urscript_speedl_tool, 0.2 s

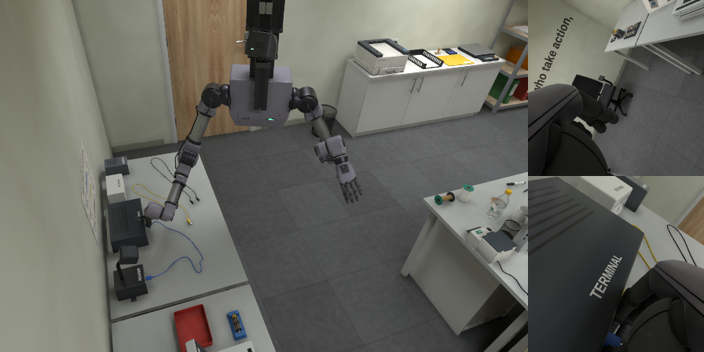R -516 1486 1315, -10 99 -4, -35 0 94, 11, tips 14 33 124, 21 59 126, 5 59 125, -12 42 56, -27 39 52. L 439 1107 1208, 41 90 -13, 2 14 99, 96, tips 15 12 123, 26 -105 124, 5 -106 125, -16 -106 122, -40 -102 103. Base. Camera 1535, 4 65 76, 100 -6 0

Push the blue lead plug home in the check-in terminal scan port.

speedl(in_tool([0.019, -0.004, -0.005, 0.00, 0.00, 0.00]), a=5) # right
rq_move(254) # right
set_thumb([-0.001, 0.001, -0.005]) # right
set_index([0.000, 0.000, 0.000]) # right
set_middle([0.000, 0.000, 0.000]) # right
set_ring([0.000, 0.000, 0.000]) # right
set_little([0.000, 0.000, 0.000]) # right
speedl(in_tool([0.000, 0.000, 0.000, 0.00, 0.00, 0.00]), a=5) # left
rq_move(0) # left
set_thumb([0.000, 0.000, 0.000]) # left
set_index([0.000, 0.000, 0.000]) # left
set_middle([0.000, 0.000, 0.000]) # left
set_ring([0.000, 0.000, 0.000]) # left
set_little([0.000, 0.000, 0.000]) # left
set_base([0.000, 0.000, 0.00])
